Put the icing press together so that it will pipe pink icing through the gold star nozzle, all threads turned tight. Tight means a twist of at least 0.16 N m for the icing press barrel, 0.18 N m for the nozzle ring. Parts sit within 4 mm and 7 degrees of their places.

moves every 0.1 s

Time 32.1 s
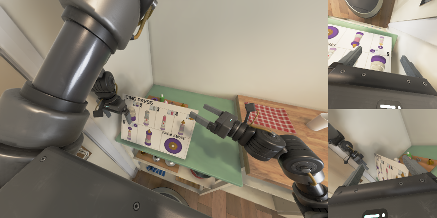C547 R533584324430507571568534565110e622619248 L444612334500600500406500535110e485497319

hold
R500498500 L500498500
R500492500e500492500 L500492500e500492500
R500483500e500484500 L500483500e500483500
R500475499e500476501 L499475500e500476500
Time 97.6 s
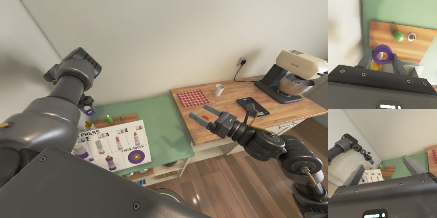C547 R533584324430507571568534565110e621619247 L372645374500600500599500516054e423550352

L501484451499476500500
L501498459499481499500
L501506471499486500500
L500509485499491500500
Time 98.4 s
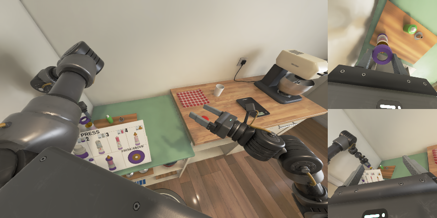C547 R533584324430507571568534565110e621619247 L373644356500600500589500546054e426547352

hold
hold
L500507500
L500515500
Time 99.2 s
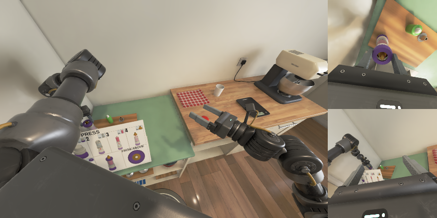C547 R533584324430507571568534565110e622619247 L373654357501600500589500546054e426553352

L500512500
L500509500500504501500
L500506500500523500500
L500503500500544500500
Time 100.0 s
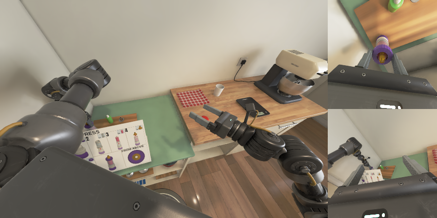C547 R533584325430507571568534565110e621619248 L373656357500600500587500451054e427562352

L499503500500563500500e499500500
L499503500500562500500e500502500
L499503500500562500500e499501500
L499503500500563500500e500505500
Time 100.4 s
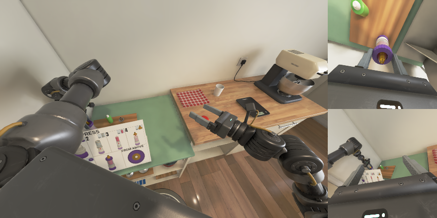C547 R533584325430507571568534565110e621619248 L373656357500600500523500403054e427562353

L499503500500563500500e499501500
L499503500501563500500e500502500
L499503501501562500500e499499500
L499503501500562500500
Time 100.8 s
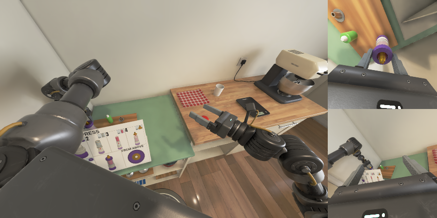C547 R533584325430507571568534565110e621619248 L373656357500600500444500417054e427562353

L499503501500563500500e503512499
L499503501501559500500e503507499
L500503501500541500500e500500500
hold
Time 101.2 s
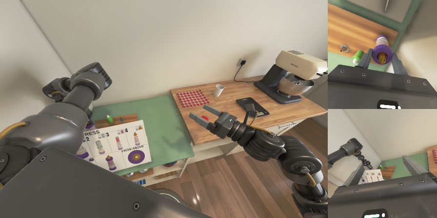C547 R533584325430507571568534565110e621619247 L373657357500600500405500469054e428564353

hold
hold
hold
L499503501500489500511
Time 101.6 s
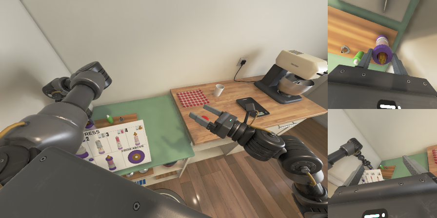C547 R533584325430507571568534565110e621619248 L373656357500600499405500469054e428564353

L499502501501470500500
L499501501501453500500
L500498500500446500500
L501497499500444500500
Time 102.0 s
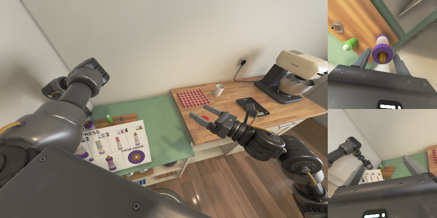C547 R533584324430507571568534565110e622619247 L373657357500600500439500420065e427560352

L501497499500445500500
L501498500500445500500
L500499500500445500500
L500500500500445500500
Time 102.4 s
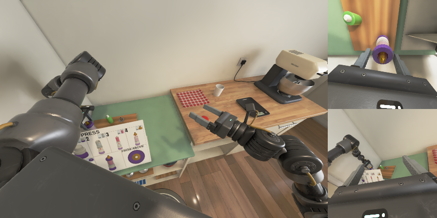C547 R533584324430507571568534565110e621619247 L373656357500600500509500400065e425555352

L499500500500445500500
L500500500500445500500
L500499500500444500500
L500499500500445500500
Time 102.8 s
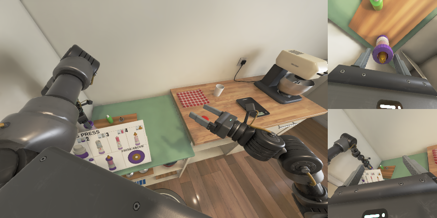C547 R533584325430507571568534565110e621619247 L373656357500600500574500433065e422549352

L500500500500445500500
L500500500500445500500
L500500500500444500500
L501500500500445500500
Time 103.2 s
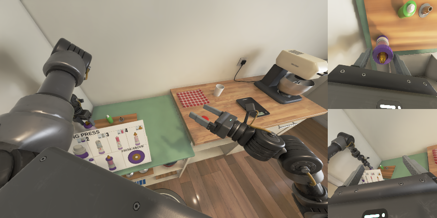C547 R533584324430507571568534565110e621619247 L373656357500600500600500501065e418544350

L501500500500445500500
L500499500500445501500
L500499500499446500479
L500500500499475500500
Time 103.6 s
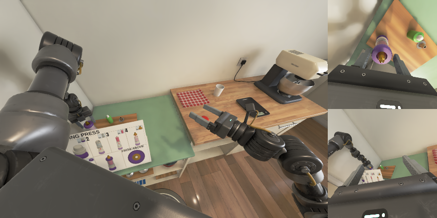C547 R533584324430507571568534565110e621619247 L373656357500600500575500566065e414539349

L499500499500515500500
L500500500500545500500
L500500500500555500500
L500501500500556500500
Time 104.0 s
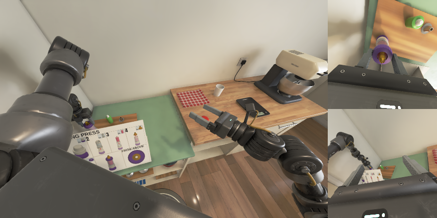C547 R533584324430507571568534565110e621619247 L373656357500600500599500517055e417543350

L501502500501557500500
L501502499500556500500
L500503500500556500500
L500503500500557500500
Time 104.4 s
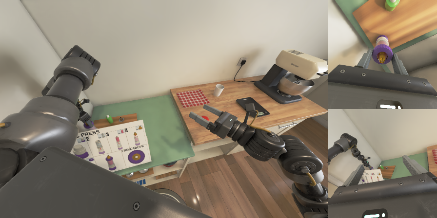C547 R533584325430507571568534565110e621619247 L373656357500600500583500445055e422550352

L500503500500556500500
L500503500500556500500
L500503500500556500500
L500503500500556500500
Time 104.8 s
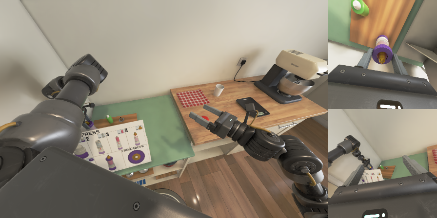C547 R533584325430507571568534565110e621619247 L373656357500600500523500403055e426557353

L500503500500557500500
L500503500500556500500
L500503500500556500500
L499503500500556499500
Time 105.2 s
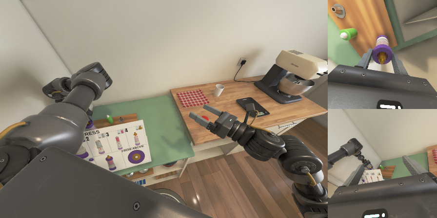C547 R533584325430507571568534565110e621619247 L373656357500600500451500413055e428564352

L500503500500556499500
L500503500500557500500
L500503500500554500500
L500503501500538500500
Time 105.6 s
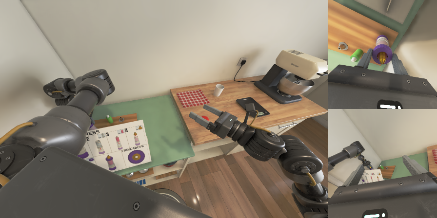C547 R533584325430507571568534565110e621619247 L373657357500600500405500468055e430571352

hold
hold
L500503500500500499500
hold
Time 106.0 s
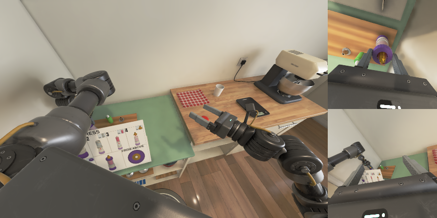C547 R533584325430507571568534565110e621619248 L373657357500600500403500476055e430572352

hold
L500502501500490500510
L500502501500471500500
L500501500500454500500
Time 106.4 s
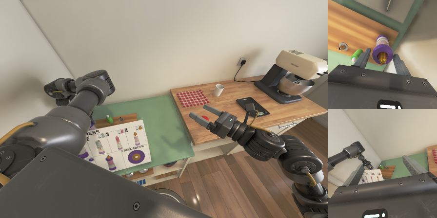C547 R533584325430507571568534565110e621619247 L373657357500600500411500454065e430571351

L500499499500445499500
L500498499500444500500
L500498499500444500500
L500498500500445500500
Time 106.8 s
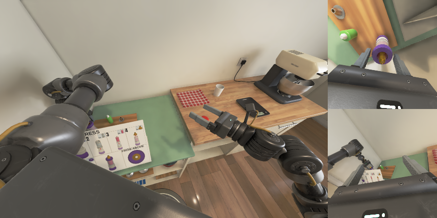C547 R533584325430507571568534565110e621619247 L373657357500600500465500406065e429567352

L500499500500445500500
L500500501500445500500
L500500500500445500500
L500499500500445500500
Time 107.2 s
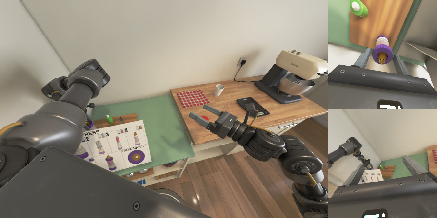C547 R533584324430507571568534565110e621619247 L373656357500600500538500407065e427561352

L500499499500445501500
L500500500500444500500
L500500500500445500500
L500500500500445500500
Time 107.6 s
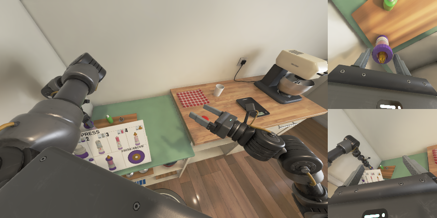C547 R533584324430507571568534565110e621619247 L373656357500600500590500457065e425556352

L500500500500445500500
L500500500500445500500
L500499500500445500500
L500499500499445500500
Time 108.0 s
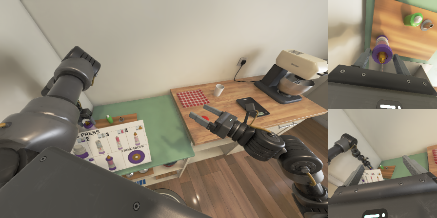C547 R533584325430507571568534565110e621619247 L373656357500600500596500529065e422550352

L500499500499444500479
L500500500500470501500
L500500499500511501500
L500500500500543500500
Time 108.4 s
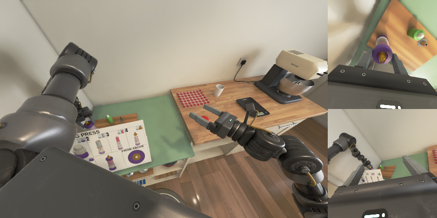C547 R533584325430507571568534565110e621619247 L373656357500600500587500549055e421548351

L500501500500555500500
L500502500500556500500
L500503499500556501500
L500503499500557500500
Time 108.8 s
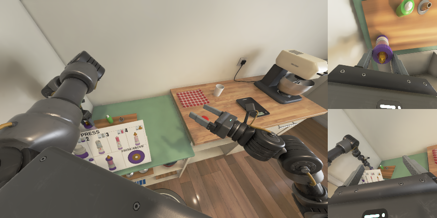C547 R533584325430507571568534565110e621619247 L373656357500600500597500476055e424554352

L500503500500557500500
L499503500500556500500
L499503500500556500500
L499503500500556500500
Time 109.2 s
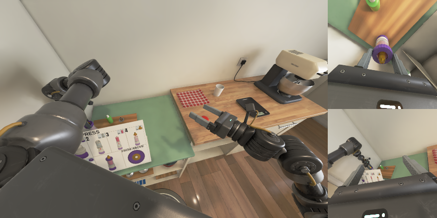C547 R533584325430507571568534565110e621619247 L373657357500600500554500416055e427562352

L500503500500556500500
L500503500500556500500
L500503500500556500500
L499503500500557500500
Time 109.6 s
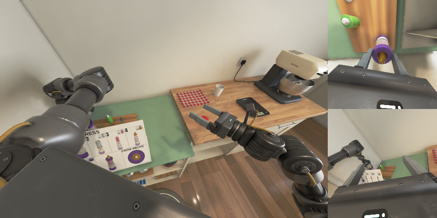C547 R533584325430507571568534565110e621619247 L373657357500600500483500402055e429568352

L499503500501556500500
L499503500501556500500
L500504500500557500500
L500503500500557500500
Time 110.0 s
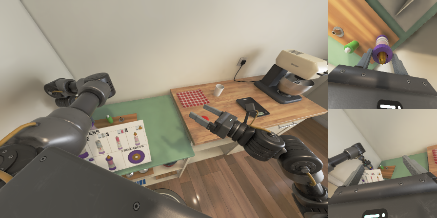C547 R533584325430507571568534565110e621619248 L373657357500600500420500440055e430574351

L500503500500556500500
L500503500500539499500
L500503500500519499500
L500503500500505499500
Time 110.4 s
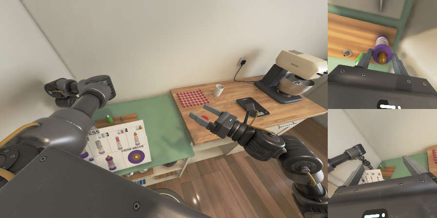C547 R533584325430507571568534565110e621619247 L373657357500600500402500481055e430576351

hold
hold
L500503500500492500510
L500502500500473500509
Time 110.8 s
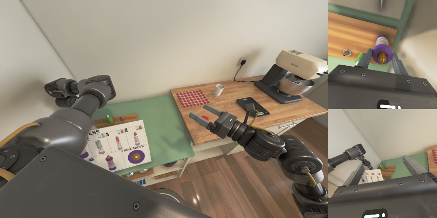C547 R533584325430507571568534565110e621619247 L373657357499600500403499475055e430576351

L500502500500454499500
L500502500500444499500
L500501500500443499500
L500501500500443500500
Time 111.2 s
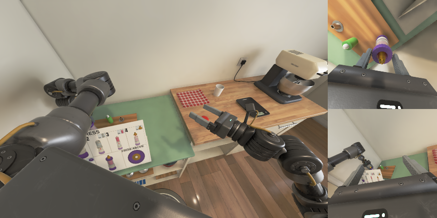C547 R533584325430507571568534565110e621619247 L373657357500600500442500418064e430573351

L500500500500443500500
L500499500500443500500
L500499500500444500500
L500499499500444500500
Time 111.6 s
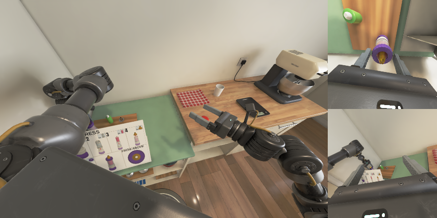C547 R533584325430507571568534565110e621619247 L373657357500600500514499401064e429568352

L500499500500444500500
L500500500500444500500
L500500500500444500500
L500500499500444501500
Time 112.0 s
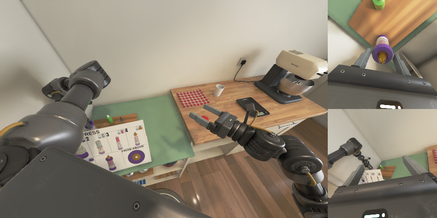C547 R533584324430507571568534565110e621619247 L373657357500600500578499437064e427563352

L500500500500444501500
L500500500500444500500
L500499500500445500500
L500500500500445500500
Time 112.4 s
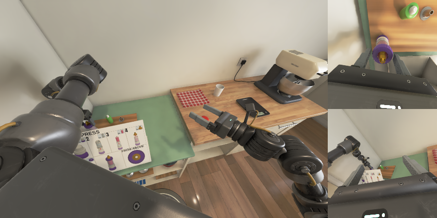C547 R533584325430507571568534565110e621619247 L373657357500600500600500507064e425557352

L500500500500445500500
L500500500500444500500
L501499500500467500480
L501499500500506500500
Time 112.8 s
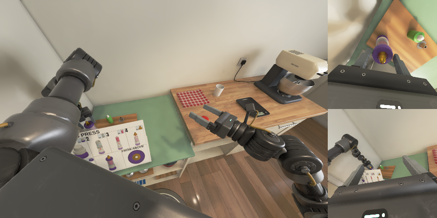C547 R533584325430507571568534565110e621619247 L373657357500600500581499559064e423552352

L500500500500540501500
L500501500500554501500
L500501500500557500500
L500502500500556500500
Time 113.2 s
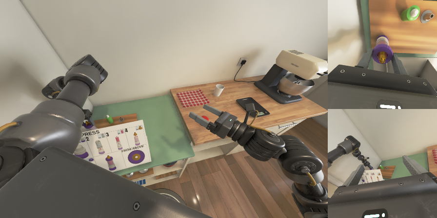C547 R533584324430507571568534565110e621619247 L373657357500600500600500494054e426557352

L500502499500556500500
L500503499500556500500
L500503499500557500500
L500503500499557500500
